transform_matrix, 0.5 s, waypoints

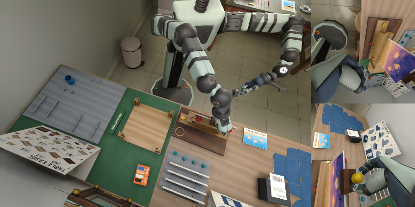R 642 2 318, -25 12 -96, 93 32 -20, 37, tips 12 15 104, 20 64 105, 5 64 105, -8 33 55. L 479 189 283, 40 -92 -2, 24 9 97, 0, tips 18 -37 68, 14 -40 105, 5 -37 63, -8 -34 56. Base. Camera 806 -331 962, -41 7 -91, 11 99 3
right matrix: -0.286 0.926 -0.247 0.642 0.939 0.322 0.122 0.002 0.193 -0.196 -0.961 0.318; gripper: 0.037; thumb: 0.012 0.015 0.104; index: 0.020 0.064 0.105; middle: 0.005 0.064 0.105; ring: -0.008 0.033 0.055
left matrix: 0.884 0.241 0.400 0.479 0.391 0.085 -0.916 0.189 -0.255 0.967 -0.019 0.283; gripper: 0.000; thumb: 0.018 -0.037 0.068; index: 0.014 -0.040 0.105; middle: 0.005 -0.037 0.063; ring: -0.008 -0.034 0.056
base: 0.000 0.000 0.000

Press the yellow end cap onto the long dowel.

right matrix: -0.278 0.929 -0.244 0.652 0.943 0.313 0.116 0.000 0.184 -0.198 -0.963 0.346; gripper: 0.022; thumb: 0.012 0.022 0.104; index: 0.020 0.056 0.105; middle: 0.005 0.054 0.105; ring: -0.008 0.034 0.055
left matrix: 0.884 0.242 0.399 0.479 0.391 0.084 -0.917 0.189 -0.255 0.967 -0.021 0.283; middle: 0.005 -0.037 0.062
